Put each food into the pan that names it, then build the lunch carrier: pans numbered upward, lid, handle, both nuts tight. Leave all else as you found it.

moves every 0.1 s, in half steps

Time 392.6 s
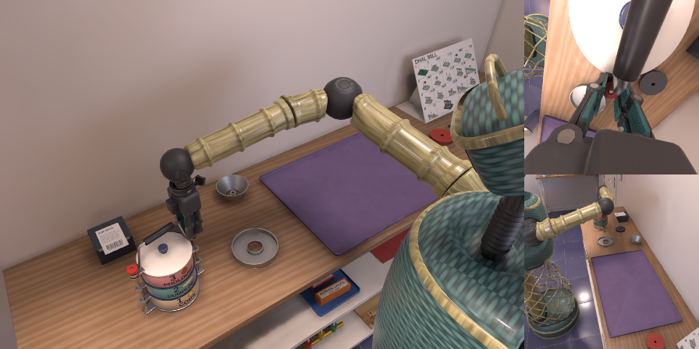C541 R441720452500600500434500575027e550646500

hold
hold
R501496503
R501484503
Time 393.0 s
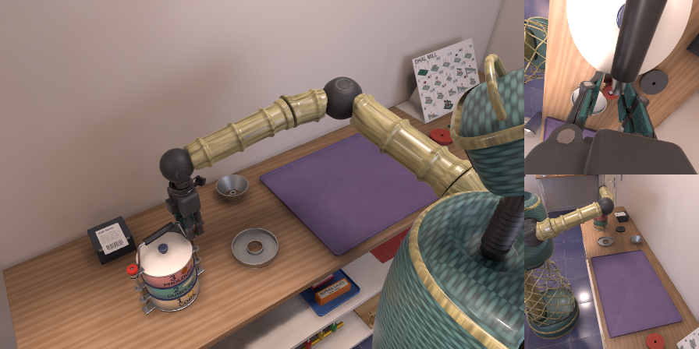C541 R441719452500600500436500577037e550645499

R503468499
R512444496e516472503
R526428492500500500508e526466509
R555428490e544458520
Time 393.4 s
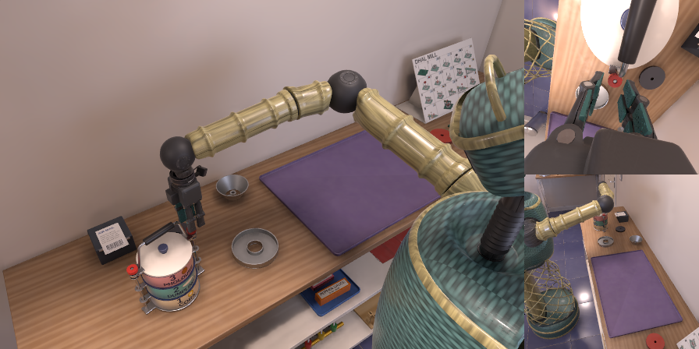C541 R444709451500600500436500577037e553640500

R576434489e556454526
R582452489e561464530
R577470487e554476528
R556482490
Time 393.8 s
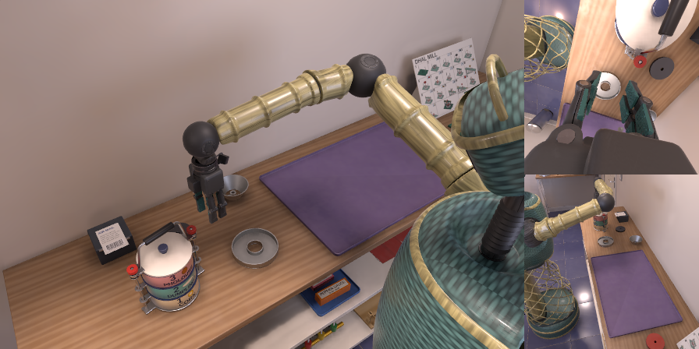C541 R461698449499600500436499577045e565632506

R536488494
R518496496
R506500500
hold
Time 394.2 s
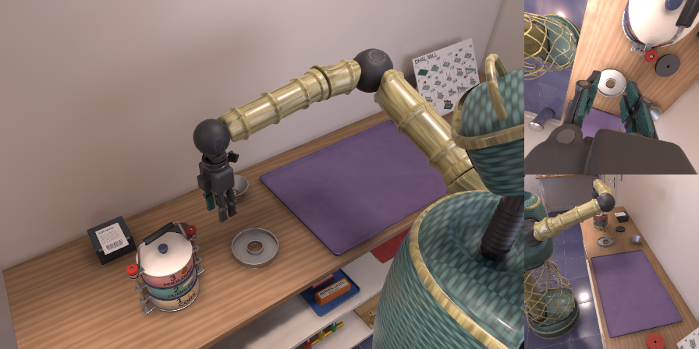C541 R466696448500600500436500577045e569630508

hold
hold
R499500497
R499500496
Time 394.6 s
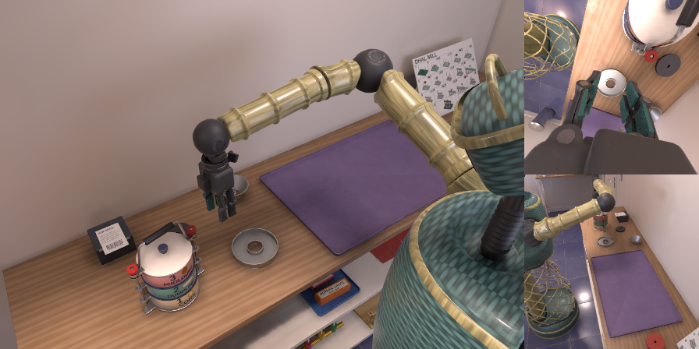C541 R466696448500600500436500577045e569630508

R499500496
R499500497
hold
hold
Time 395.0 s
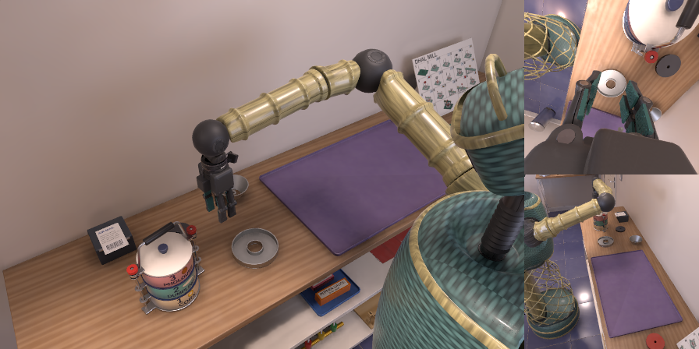C541 R465696448500600500436500577045e569630507

hold
hold
hold
hold
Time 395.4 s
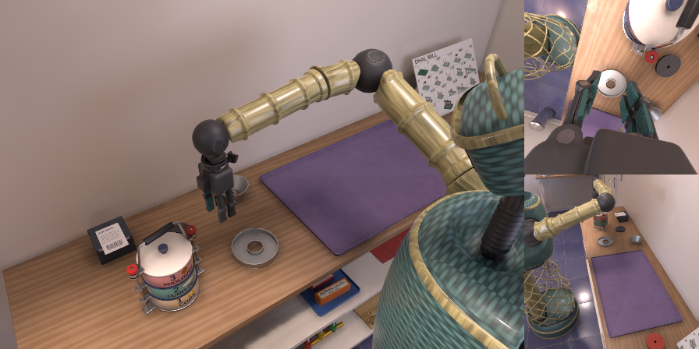C541 R465696448500600500436500577045e569630507

hold
hold
hold
hold
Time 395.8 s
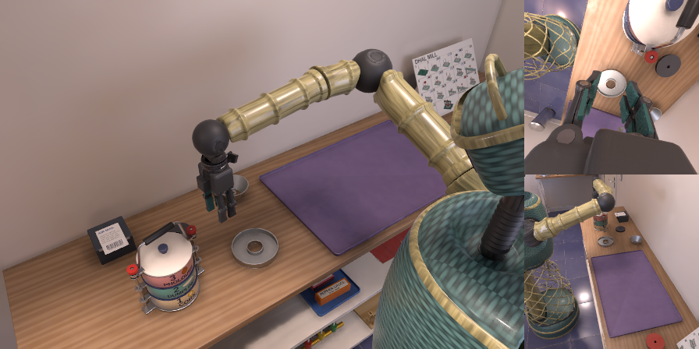C541 R465696448500600500436500577045e569630507

done
